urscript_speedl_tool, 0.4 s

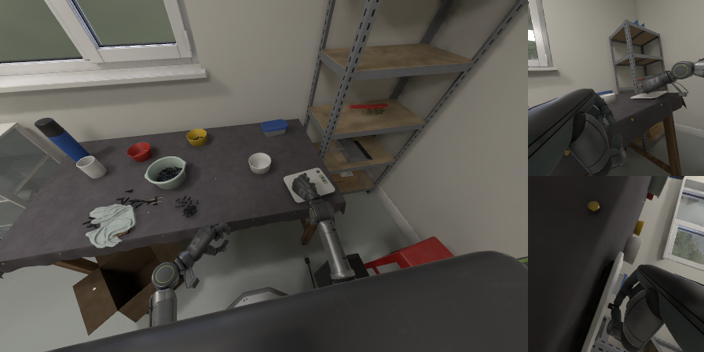R 215 693 554, 46 34 82, -87 0 49, 0, tips 21 43 127, 22 65 129, 8 53 77, -12 49 68, -26 48 62. L -145 719 276, 63 69 35, -17 56 -81, 7, tips 21 -38 128, 21 -74 130, 8 -52 88, -12 -47 78, -25 -47 71. Camera 730, 0 76 64, 100 0 0

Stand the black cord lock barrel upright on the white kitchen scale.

speedl(in_tool([0.006, 0.000, 0.002, 0.00, 0.00, 0.00]), a=5) # right
rq_move(255) # right
set_thumb([0.000, 0.000, 0.000]) # right
set_index([0.000, 0.000, 0.000]) # right
set_middle([0.000, 0.000, 0.000]) # right
set_ring([0.000, 0.000, 0.000]) # right
set_little([0.000, 0.000, 0.000]) # right
speedl(in_tool([0.000, 0.000, 0.000, 0.00, 0.00, 0.00]), a=5) # left
rq_move(238) # left
set_thumb([0.000, 0.000, 0.000]) # left
set_index([0.000, 0.000, 0.000]) # left
set_middle([0.000, 0.000, 0.000]) # left
set_ring([0.000, 0.000, 0.000]) # left
set_little([0.000, 0.000, 0.000]) # left
